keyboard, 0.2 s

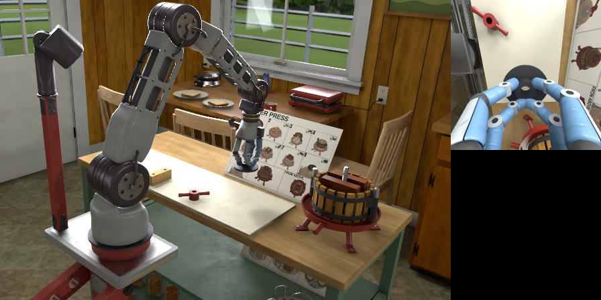R 101 588 1426, -1 100 1, 64 0 77, 20, tips 19 -19 147, 18 17 146, -18 2 144, -18 -4 145. Base. Camera 759, 2 36 93, 100 -4 0

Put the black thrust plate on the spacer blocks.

> d50 r20 s20 x15
